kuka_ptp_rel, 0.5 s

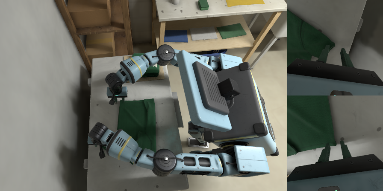R joints 140 11 -109 53 -68 87 -54, 661 -119 882, -1 0 -100, 100 5 -1, 33. L joints 134 8 -98 36 96 -85 -60, 735 157 895, 17 1 -98, 98 5 17, 37. Torso joints 287. Base. Camera 467 416 1940, 4 -47 -88, -100 -4 -3

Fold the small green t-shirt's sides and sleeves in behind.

R: PTP_REL {A1 -0.38, A2 0.53, A3 -0.16, A4 1.52, A5 -0.36, A6 -0.88, A7 0.88}
L: PTP_REL {A1 -1.35, A2 -1.45, A3 0.39, A4 -3.40, A5 0.20, A6 -0.61, A7 -1.93}
